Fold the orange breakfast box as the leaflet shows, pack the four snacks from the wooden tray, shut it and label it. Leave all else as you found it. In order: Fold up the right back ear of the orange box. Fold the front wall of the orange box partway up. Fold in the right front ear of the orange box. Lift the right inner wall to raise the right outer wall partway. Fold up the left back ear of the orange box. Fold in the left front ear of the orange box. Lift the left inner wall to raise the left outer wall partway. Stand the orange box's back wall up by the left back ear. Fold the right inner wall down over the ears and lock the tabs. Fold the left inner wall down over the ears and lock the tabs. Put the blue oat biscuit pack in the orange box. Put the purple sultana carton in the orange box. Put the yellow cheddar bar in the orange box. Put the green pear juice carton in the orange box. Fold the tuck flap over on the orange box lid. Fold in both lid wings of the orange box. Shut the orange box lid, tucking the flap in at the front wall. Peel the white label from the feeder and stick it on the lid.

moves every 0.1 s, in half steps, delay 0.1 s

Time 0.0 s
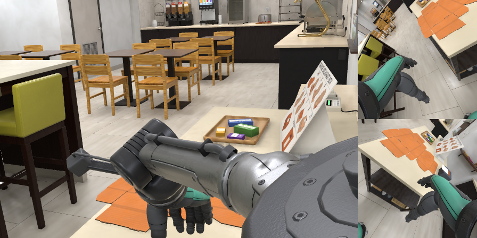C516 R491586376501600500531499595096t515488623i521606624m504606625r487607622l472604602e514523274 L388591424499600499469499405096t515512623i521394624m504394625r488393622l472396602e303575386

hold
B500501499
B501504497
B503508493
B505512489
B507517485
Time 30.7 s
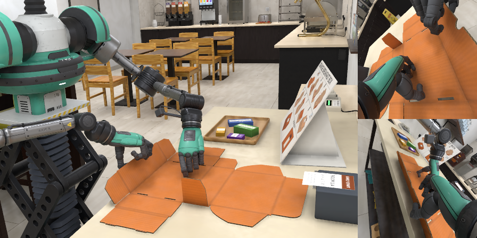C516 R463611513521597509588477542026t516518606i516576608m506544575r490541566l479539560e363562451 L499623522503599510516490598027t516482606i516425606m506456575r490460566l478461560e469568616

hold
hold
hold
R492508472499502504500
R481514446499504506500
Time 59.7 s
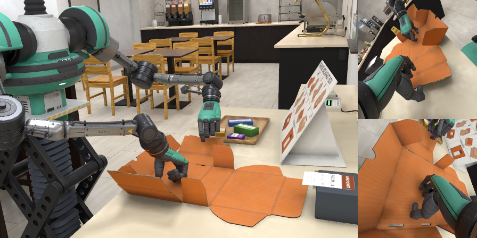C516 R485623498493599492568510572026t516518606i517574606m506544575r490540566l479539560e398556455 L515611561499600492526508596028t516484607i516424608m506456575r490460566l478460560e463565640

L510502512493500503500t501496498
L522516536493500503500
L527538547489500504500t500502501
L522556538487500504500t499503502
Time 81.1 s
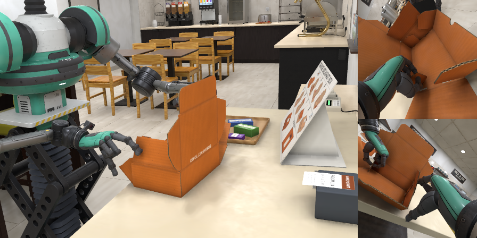C516 R456604503561573470566432467096t515489623i523603625m506605625r490540566l479539559e356572461 L509615533510599487539508592000t519462608i519446607m506454561r490457556l478458551e465570626

R516500523501534504500i500493502e544560566 Lt500481486
R526496516506530511500i501493502
R534492504513518520500i501493502
R540488491518504527500
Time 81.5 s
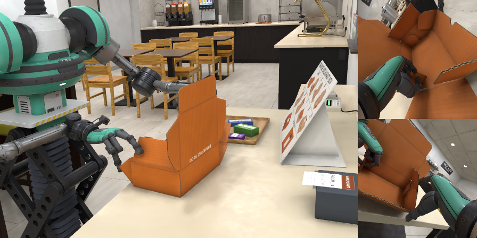C516 R459603506550578462561437452096t515488623i522597627m506605625r490540566l479539559e363581472 L509615534510599487539508592000t519462608i519446607m506454561r490457556l478458551e465570626

R535488488516496525500
R522492491510494514500i503498500
Ri503500500
R504502501
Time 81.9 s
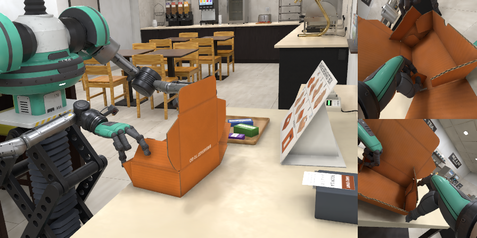C516 R463601504542585469568448449096t515488623i522594627m506605625r490540566l479539559e366581471 L509615533510599487539508592000t519462608i519446607m506454561r490457556l478458551e465570626

Ri504502499
R506502501i503500500m500497500
R515498496503492505500i502501499m500495500
R523496494505486509500t500499500m500495500
R532494493506482511500i502502499m500495500
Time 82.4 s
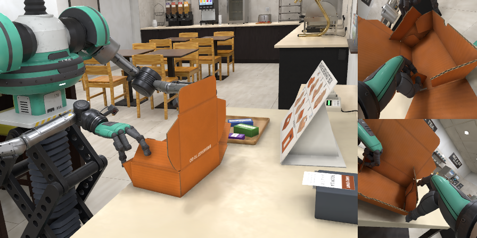C516 R464601504542586471570449450096t515488623i522595626m506602625r490540566l479539559e366580470 L509615534510599487539508592000t519462608i519446607m506454561r490457556l478458551e465570626

R534498493506482511500t500508502i502500500
R531500497507480509500t501524505i501492501m500491500r500501498l500501498
R524504502505480509500t502538504i501484502m500484500r500500497l500500497 Lt500481485i502509495
R518504503503484507500t502533502r500500497l501500497
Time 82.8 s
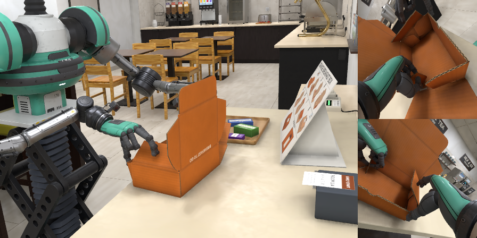C516 R469601503539590479578456457080t514498626i521592626m506593625r490541565l479539558e368577466 L509615534510599487539508592000t519462607i519446607m506454561r490457556l478458551e465570626

Rt502523500i501487499m500490499r500500497l501500498
Rt502508499i501493499m500499500r500500497l501501498
Rt503498499i501498499m500503500r500500497l500500498
R504500499t503492498i501501499m500505500r500500497l500500498
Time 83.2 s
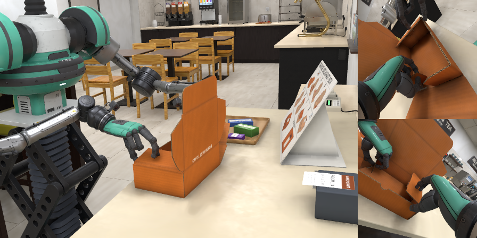C516 R470601504538591481581458460053t513514627i522583626m506582625r490540561l479540555e368577465 L510615534511599487538508592000t519462607i521445608m506454561r490457556l478458551e465570626

R504500499t502492499i501502500m500504500r500500499
R505502497500498500500t500491499i501507500m500507500r500500502l500500502e503492492
R507502493t500490499i501511500m501510500r499501505
R508502491500496502500t500491499i501511499m500509500l500499505
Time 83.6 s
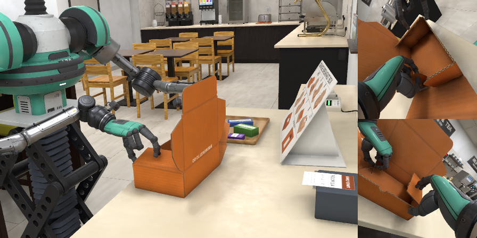C516 R470601503538590482582457461070t515504625i523588626m506590625r490540561l479540555e369576464 L510615534511599487538508592000t519462607i521445608m506454561r490457556l478458551e465570626

R508502491502496502500t500494499i501509499r500501503
R510502491m500502500r500500502l500500502
R508502491500498502500t500499500i500503500l500500501
R507502493500498502500r500499501
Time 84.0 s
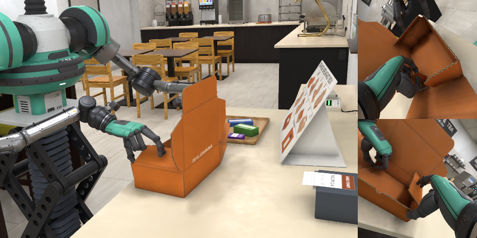C516 R471601502538591483583458462089t516494624i524599625m506597625r490541565l478539559e369575463 L510615534511599487538508592000t519462607i521445608m506454561r490457556l478458551e465570626

R505502495500498500500t499502501
Ri500499500
Rt499504501
Ri501498501
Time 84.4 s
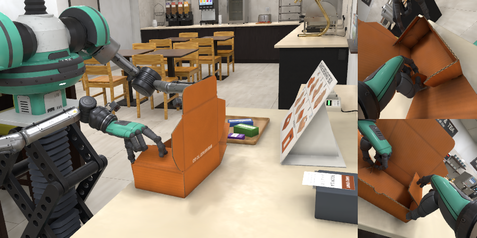C516 R472601501538591483583458463091t516493624i523600625m506597625r490540566l478539559e368574462 L510615534511599487538508592000t519462607i521445608m506454561r490457556l478458551e465570626

Rt499505501
Rt498505501i501497501
Rt499504501i500499500m500499500 Li499509495
R504504499502500502500t500508501i500497500m500496500r500500499l501501499
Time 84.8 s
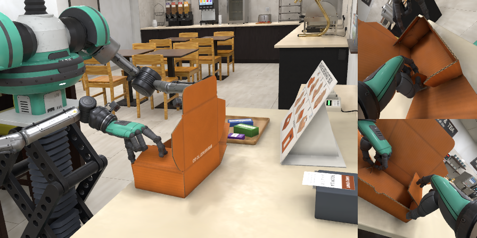C516 R472601501538591483583458463089t515494624i524599625m506597625r490540566l478539559e368575463 L510615534511599487538508592000t519462607i521445608m506454561r490457556l478458551e465570626

R514506500506498513500t500512502i500494501m500494500r500500497l501501497 L500512502
R524510500510498526500 L502510502
R530516503514500535500t500507501r500500497l501500497 L504506503t501481484i502509495
R527520507517504541500t501503500i500498500r500500497 L504502503
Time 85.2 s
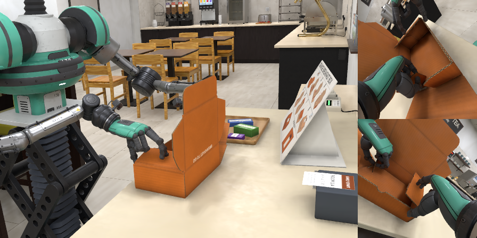C516 R474602502528595487587469462078t514500625i524595626m506592625r490540563l479540557e374575464 L510615534510599487539508592000t518461607i519445608m506454561r490457556l478458551e465570626

R521522506519498546500t501501500i500501500m500501501l500500498 L504500503
R516522503519488546500t501500500r500501498l500501499 L504498503
R509518493514474537500t501500500i500502500m500501501r500501500e533480485
R504512489508460526500t501500500m500501500r500501501l500500501 L502500500
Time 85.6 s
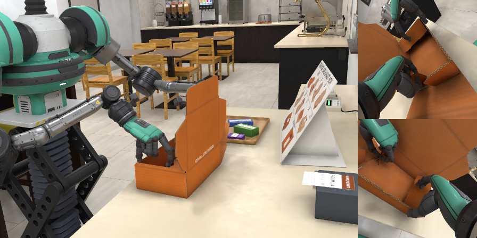C516 R477606503499600500593501463080t514499625i524595626m506593625r490540560l479540554e384574465 L510614535510599487539508592000t518460606i519445608m506454562r490457556l478458551e466569626

R496508485504454515500r500500502l500499502
R490508488502454511500t499500500r500500502l500499502
R479506494503462505500i500501499r500500502l500500502
R470504497502468498500
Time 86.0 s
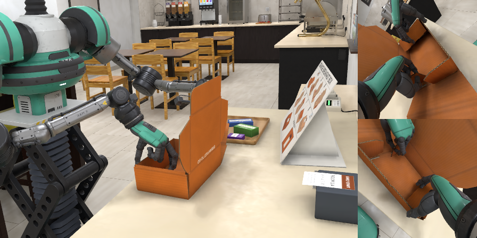C516 R475607501489599500599511492082t516498625i524596626m506595625r490541563l478539556e383570460 L511614535510599487539508592000t518460606i519445608m506454562r490457556l478458551e466569626

R466506494501464492500m500502501r500500501 Lt501483487i502510494
R469506489502454488500t500498499i500501500m500503500r500500502l501499502
R477508482504448487500
R488504486504464490500r500500502
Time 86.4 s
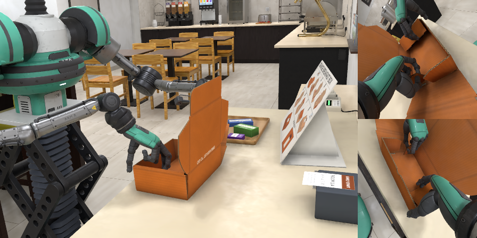C516 R469608500495600499598505520085t515497624i524597625m506598625r490541565l479539558e373565453 L511614535510599487539508592000t518460606i527446609m506454562r490457556l478458551e466569626

R497502491503484496500l500500501
hold
hold
R500500500500500500500m500498501 L500500500500500500500
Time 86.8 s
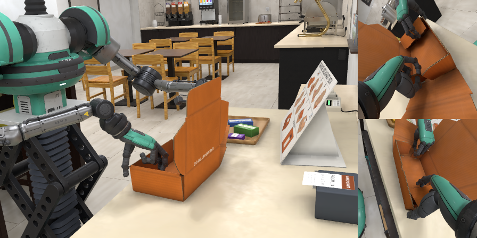C516 R469608498498600500595502532087t515496624i524597625m507599625r490541566l479539560e372564452 L511614535510599487539508592000t518460606i527446609m506454562r490457556l478458551e466569626

hold
hold
Lt503483487i494509494
hold
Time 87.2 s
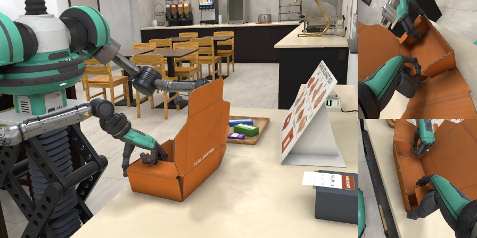C516 R469608498498600500595502532086t515496624i524597625m507597626r490541566l479539560e372564452 L511613535511599487538508592000t517460605i526446608m506454562r490457556l478458551e466569626

hold
R500502498500492498500m500500499 L496506499
R499506494503480496500 L494510501502502502500t504482487i495510493
R500508486505464493500r499499500 L492510501
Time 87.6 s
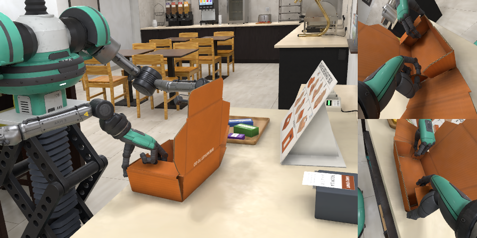C516 R469609498500600500593500537086t515496624i524597625m507597625r490540566l479539560e371563451 L510614535510599487539508592000t517460605i523446608m506454562r490457556l478458551e466569626

R506510479506448491500 L496508501500502502500
R515510474508438489500 L500506502500502502500i502509494
R523510473508434491500
R526506476509438493500t497501501 L502506500
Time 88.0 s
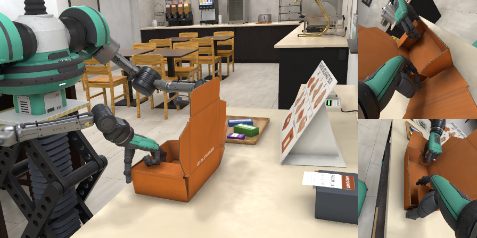C516 R471610494505600505572492569087t517495624i524597625m507597625r490540566l479539560e373559449 L510614535510599486540509591000t517459605i519445608m506454562r490457556l478458551e466569626

R526504480507444495500t496501501 Lt505483488
R521502485507460497500t496503501r500501500
Rt496504500
R504504499502494500500t496504500
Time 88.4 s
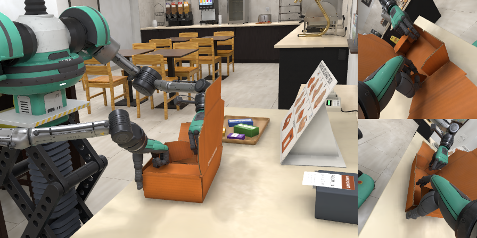C516 R474610491506599511550488586087t516495625i524597625m507597625r490540566l479539560e381560451 L510614535510599487539509592000t518458605i519444609m506454562r490457556l478458551e466569626

Rr501500500 Lt504484489i502512493
hold
R502498500
R500482500r500500501
R498464500
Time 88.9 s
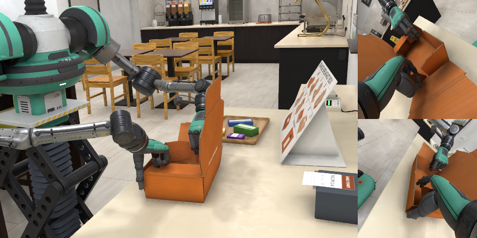C516 R474609491506599511550488586086t514497624i524597625m507597625r491540566l479539560e381560451 L510614535510599487539509592000t519458605i518444609m506454562r490457556l478458551e466569626

R498448500500500500500
R498438500500502500500
R499426496500506502500t500501500
R500422490498512502500t501499500
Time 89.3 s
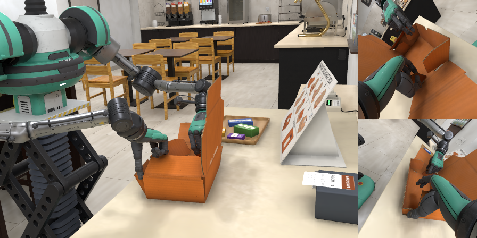C516 R474599491506599511551488585085t513498624i524597625m507597625r490540566l479539560e380556448 L510614535510599487539509592000t519458605i518444609m506454562r490457556l478458551e466569626

R503420482498522502500t502499500
R506428475498532502500 Lt503485490i503512492
R510448463500546502500t501499500
R512468451500558502500
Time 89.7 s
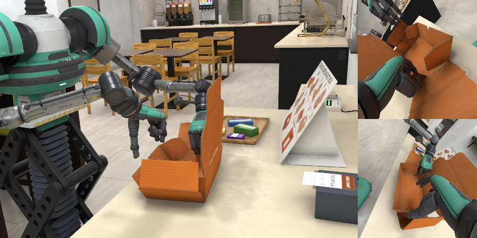C516 R474583487507599508565489575085t514497624i524597625m507597625r490540566l479539560e377551445 L510614535510599487539509591000t519458605i518444609m506454562r490457556l478458551e466569626

R511482445500566500500
R514486443500570500500
R513490445500570500500
R515490446500568500500
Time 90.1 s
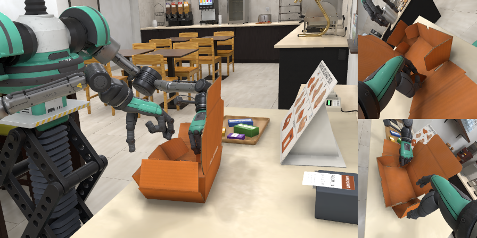C516 R477579476509599505591490539086t514496624i524597625m507597625r490540566l479539560e371548443 L510614535510599487539509592000t519458605i518444609m506454562r490457556l478458551e466569626

R513490449500562500500
R511492459500552500500
R506494477498530500500
R503498492
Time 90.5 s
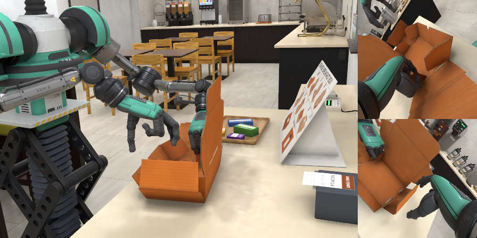C516 R479578467510599501599490501086t514496624i524597625m507597625r490540566l479539560e370547442 L510614535510599487539509591000t519458605i518444609m506454562r490457556l478458551e466569626

hold
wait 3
Lt503486491i503513491
R500502502
hold
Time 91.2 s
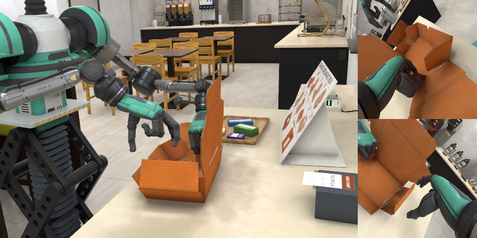C516 R479578466510599500599490499086t514496624i524597625m507597625r490540566l479539560e370547442 L510614535510599487539509591000t519459605i519445609m506454562r490457556l478458551e466569626

hold
hold
R477522490500508486500 L500508500
R455546480499516471500 L500510500
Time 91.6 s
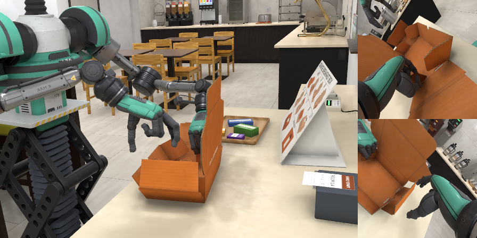C516 R478579466513599499599487498086t514496624i524597625m507597625r490540566l479539560e367547442 L510614535509599486539509591000t519459605i519445609m506454562r490457556l478458551e466569626

R437562475498520463500 L500512502
R437562477496518461500e396462505 L500516502
R447566487496518463500 L500516502
R464570498496516463500 L502518502
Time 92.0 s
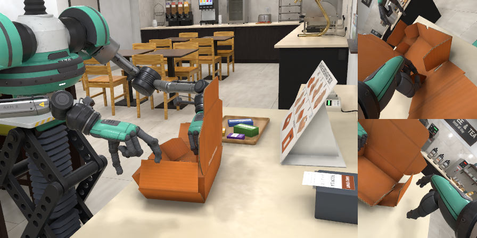C516 R466591462538592494591461486086t514496624i524597625m507597625r490540566l479539560e346542443 L509614535510599486540509591000t518459605i519445609m507454561r490457556l478458551e465570626

R479574507494516464500 L504518503
R491572517493516468500 L504518501
R502564525494514473500e472610580
R510538536495512481500e488586569 Lt502486492i503513490
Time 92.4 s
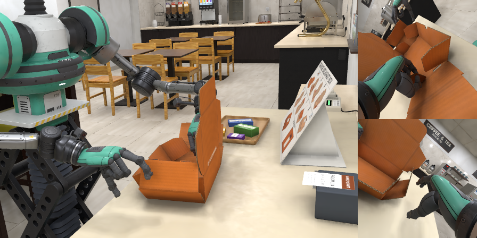C516 R464604465556582486579442480086t514496624i524597625m507597625r490540566l479539560e338559455 L510615534511598486540509591000t518459605i519445609m507454561r490457556l478458551e465570626

R512514547496508489500 L502516502
R515494553497504493500
R513492555497502493500
R514492551497504493500
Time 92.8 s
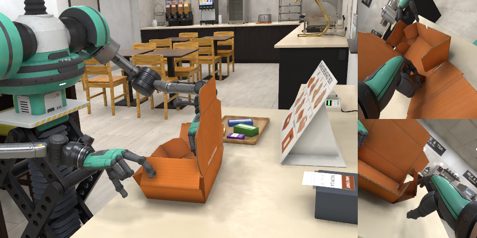C516 R467605475561577482574436478087t514496624i524598625m507597625r490540566l479539560e339569464 L510615534511598486540509591000t518459605i519445608m507454561r490457556l478458551e465570626

R511494542
R508496524500502498500i500499500
hold
R502502500
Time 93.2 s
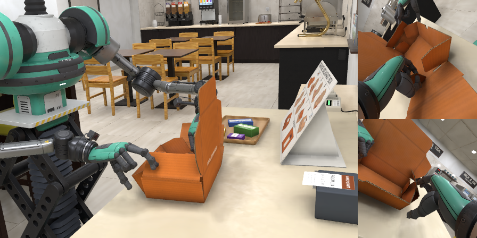C516 R468604480562576481572435477086t514496624i523598625m507597625r490540566l479539560e340573469 L510615534510598486540509591000t518459605i519445608m507454561r490457556l478458551e465570626

Ri501499500
hold
hold
hold
R504502499
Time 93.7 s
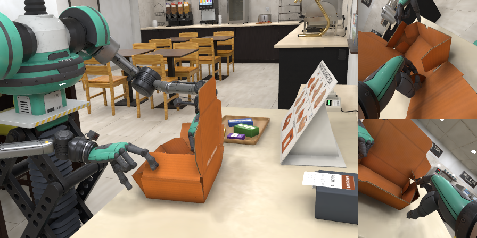C516 R468604480563576481572435477086t514496624i524597625m507597625r490540566l479539560e340573469 L510615534510598486540509591000t518459605i519445608m507454561r490457556l478458551e465570626

hold
Ri500499501
Lt502487493i503513489
hold
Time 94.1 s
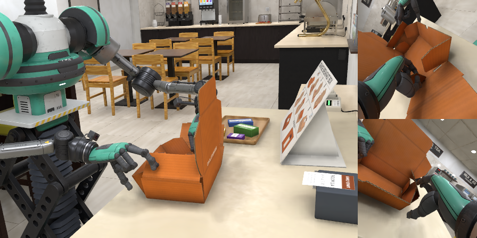C516 R468605480563576481572435477086t514496624i524597626m507597625r490540566l479539560e340573469 L510615534510598486540509591000t518459605i519445608m507454561r490457556l478458551e465570626

hold
R504498503501506506500i501499500
R505496507506514515500
R506494513507524519500
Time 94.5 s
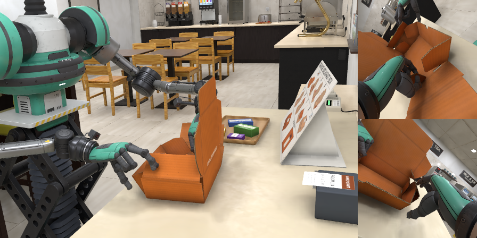C516 R468604481559578479573438473086t514496624i524596626m507597625r490540566l479539560e342574469 L510615534511598486540509591000t518459605i519445608m507454561r490457556l478458551e465570626

R505496517507534517500e540540537
R511496518506536513500
R517498517504532511500i500500499
R527496509506516515500
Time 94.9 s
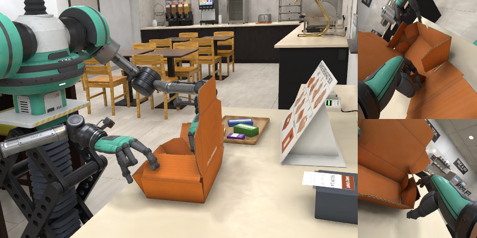C516 R469603484546584471571446454086t514496624i524597625m507597625r490540566l479539560e350582478 L510615534510598486540509591000t518459605i519445608m507454561r490457556l478458551e465570626

R536494500511498520500
R545492495512480522500
R547494498511468520500t501501500i501500501
R542498503510462516500
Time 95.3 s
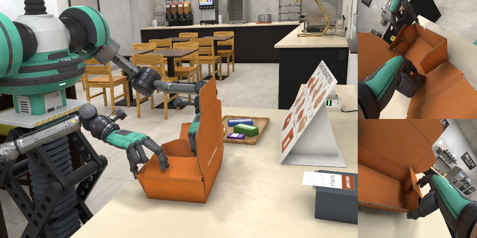C516 R476602484535591481581460458087t514495624i524598625m507597625r490540566l479539560e360583475 L510615534510598486539509591000t518459605i519445608m507454561r490457556l478458551e465570626

R533500508508462513500 L499516504
R521502508505474509500t502502501
R511502504502488502500t502503501
Ri500499500
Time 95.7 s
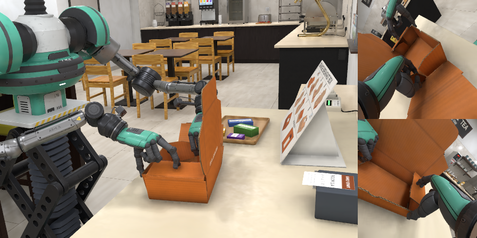C516 R480602485532594490590466472088t514494624i524598625m507597625r490540566l479539560e363579469 L510615534510598486539509592000t518459605i519445608m507454561r490457556l478458551e465570626

Rt502504501
Rt502505501
hold
R504502499500498502500 L499520504
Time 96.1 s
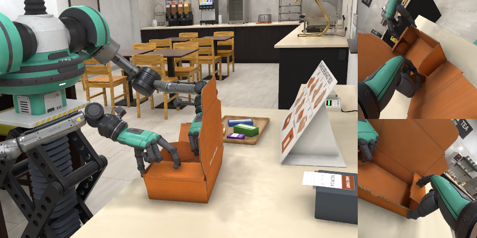C516 R480602485533594490590466472087t515496624i524598625m507597625r490540566l479539560e363579469 L510615534510598486539509592000t518459605i519445608m507454561r490457556l478458551e465570626

R506500499502494502500 L501524504t502487494i504514488
R511500498501488504500t502504500 L502526502
R515500496501482504500 L502528502t502486492i503513491
R519502497501480506500
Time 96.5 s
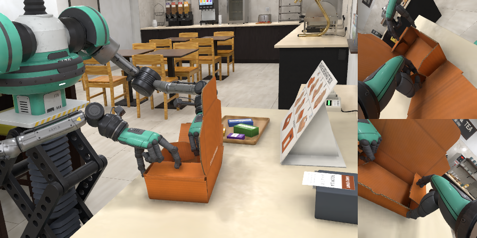C516 R481602485532595493592468479086t516497624i524597625m507597625r490540566l479539560e364577466 L510615534511598486539509591000t519459606i519445608m507454560r490457556l478458551e465570626

R517502497501484506500
R512502498501490504500t500503501
R507500497t499503501
R504502499
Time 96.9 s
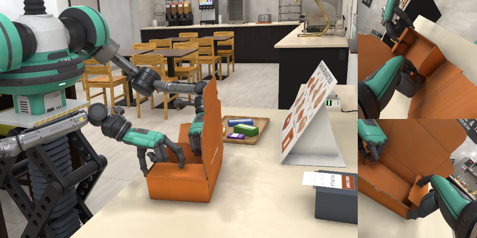C516 R483602485530595496594470486086t517496624i524597625m507597625r490540566l479539560e366575463 L510615534511598486539509591000t519459606i519445608m507454560r490457556l478458551e465570626

hold
R504502499t498504501
R499500494497512491500
R492500487493526479500
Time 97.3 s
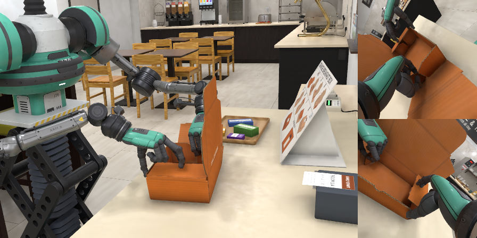C516 R483602484531595494593468484086t516497625i524597625m507597625r490540566l479539560e365576464 L510615534511598486539509591000t519459606i519445608m507454560r490457556l478458551e465570626

R485498483491540472500t498503500e454538555
R481498479489548470500t498502500
R483498479492558476500
R487500480494564487500
